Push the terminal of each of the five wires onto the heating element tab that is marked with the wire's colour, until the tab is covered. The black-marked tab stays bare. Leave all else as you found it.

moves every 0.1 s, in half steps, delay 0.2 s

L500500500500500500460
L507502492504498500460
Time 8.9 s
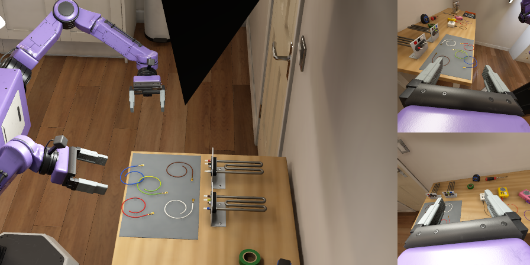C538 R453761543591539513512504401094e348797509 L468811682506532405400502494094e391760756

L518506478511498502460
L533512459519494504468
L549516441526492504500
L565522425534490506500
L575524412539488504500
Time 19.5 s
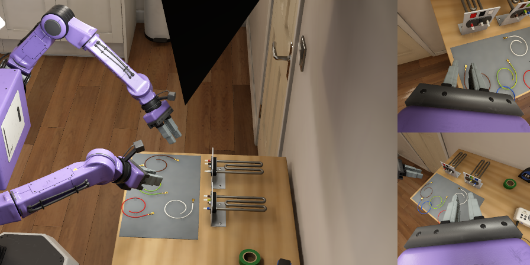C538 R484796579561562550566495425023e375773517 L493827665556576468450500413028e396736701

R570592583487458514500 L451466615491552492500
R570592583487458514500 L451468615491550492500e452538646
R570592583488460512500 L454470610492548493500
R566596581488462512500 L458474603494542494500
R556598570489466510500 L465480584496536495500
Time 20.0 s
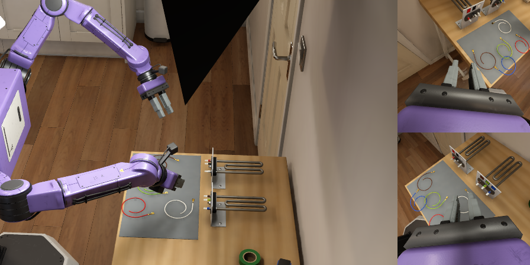C538 R498814596539572558585497448023e399774533 L484819688546571446424499435028e388738735

R544600556491474507500 L473484563496528495500
R528592540495484504500 L484490539
R515582522
R506564510 L496498507
R502546504
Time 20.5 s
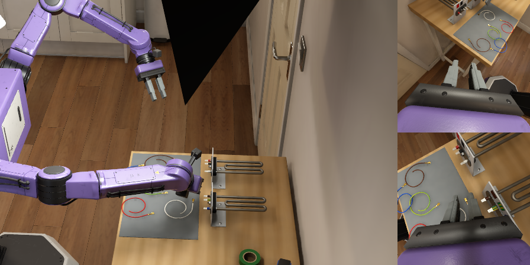C538 R509834609520578560595500468023e416785558 L477814704535567434411500454028e381744749

R502526501
hold
R500504500 L500500500
hold
hold
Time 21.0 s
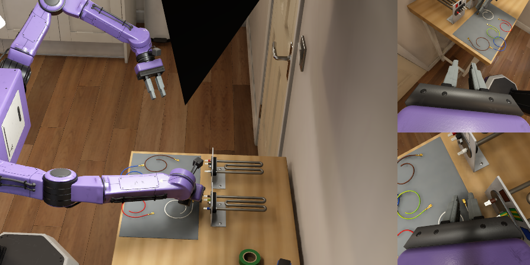C538 R510843611519578560595500469023e418790561 L477814705534567434411500455028e381745750

hold
R500502500500498500487
R502506501
R502510501500496500500
R500514500
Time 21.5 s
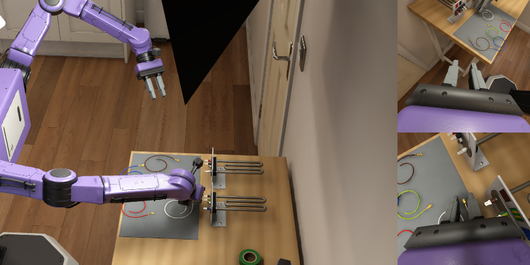C538 R510843611520578560595500469018e418790561 L477814705534567434411500455028e381745750

R499512502
R499510502
hold
R500504500
R500504500
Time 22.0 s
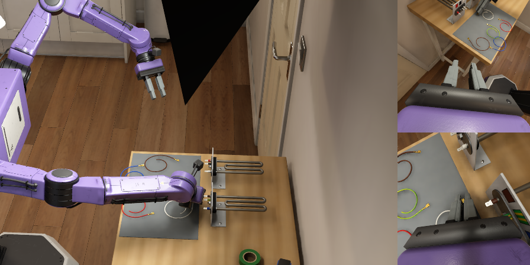C538 R510845611518578560596500470009e418791562 L477814705534567434411500455028e381745750

R500506500
R500508500
R500500500
hold
hold
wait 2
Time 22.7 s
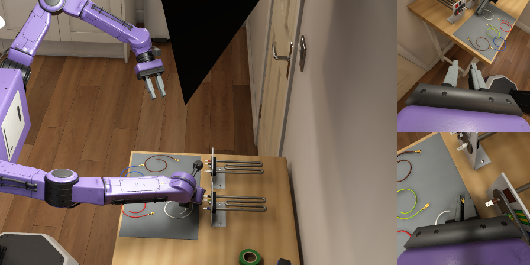C538 R510846611519578560596500470009e418792562 L477814705534567434411500455028e381745750

hold
R500500500500500500491
hold
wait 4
R500482500500508500500
R502466501497518501500
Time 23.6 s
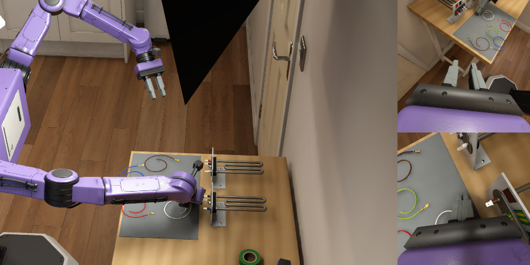C538 R510846611518578560596500470002e418792562 L477814705534567434411500455028e381745750

R502448504496530502500
R500442507494540503500
R498446515495546504500
R500454521496550502500
R498468524496550502500
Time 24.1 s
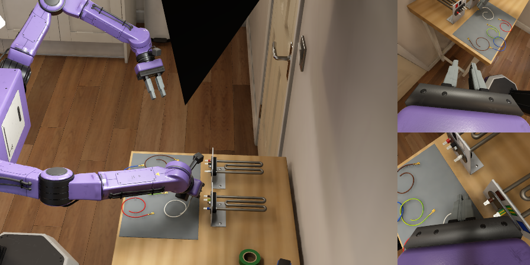C538 R511838612527580554589500455002e416786558 L477814705534567434411500455028e381745750

R497476528496550502500
R496482530496550502500
R495486532496550502500
R494490534497552501500
R494492534500552500500
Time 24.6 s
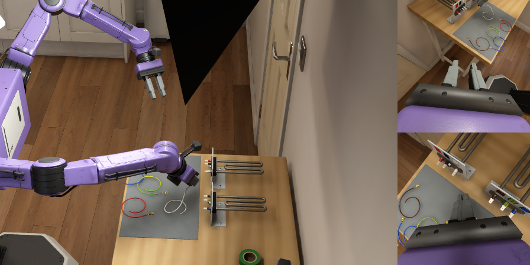C538 R510832617542582540569500427002e414775556 L477814705534567434411500455028e381745750

R492494533501552498500
R491496534501550498500e494446561
R491500534500550496500
R493502535501552494500
R494504534501552491500
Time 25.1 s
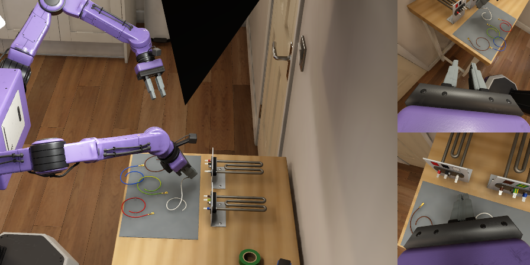C538 R509831624553582523539500408002e413765564 L477814705534567434411500455028e381745750

R497504533502550492500
R505506531502544492500
R515508525501538494500
R525508517500526496500
R528508507
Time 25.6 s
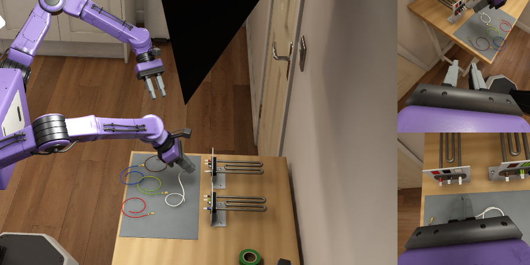C538 R508832630562579504507500400002e412758580 L477814705534567434411500455028e381745750

R524506502
R517504498
R510502499
hold
hold
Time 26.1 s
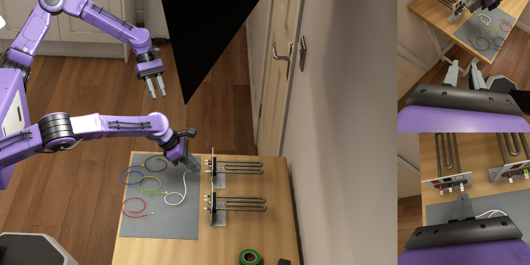C538 R513833632563578499498500400002e414762587 L477814705534567434411500455028e381745750

R502500501
hold
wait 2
R507500500
R514500499
R518500501
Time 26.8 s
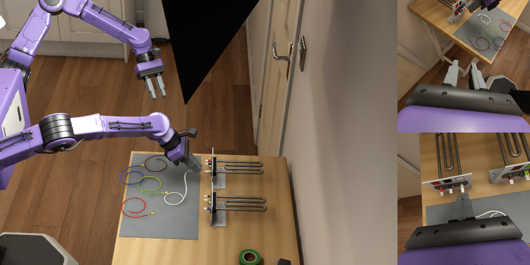C538 R514833632563578499498500400002e414763587 L477814705534567434411500455028e381745750

R518500501
R512500500
hold
R503498499
hold
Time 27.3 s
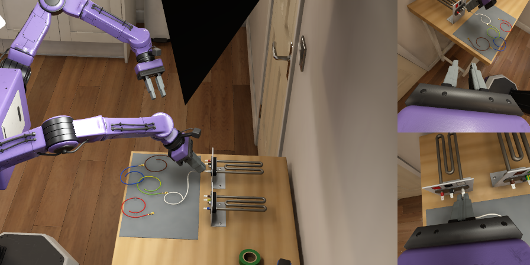C538 R517834632563578499498500400002e415765589 L477814705534567434411500455028e381745750

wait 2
R503500499
hold
R505500499
R507500500
R509500501
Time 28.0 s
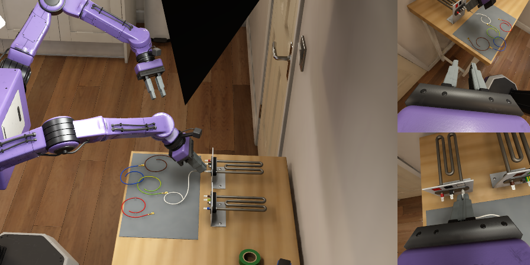C538 R517833632563578499498500400002e415766589 L477814705534567434411500455028e381745750

R509500501
hold
hold
hold
hold
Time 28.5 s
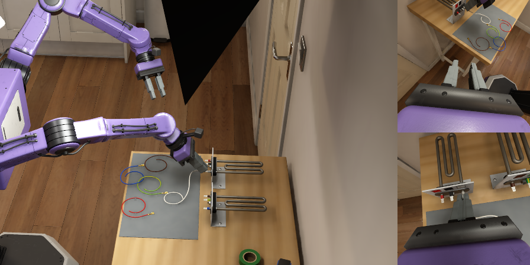C538 R518833632562578499498500400002e416768589 L477814705534567434411500455028e381745750

R507498500499500481500
R510498499500500465500
R512498500500500453500
R512498500500500449500
R513500498498500448500
R513500498499498451500e489492535
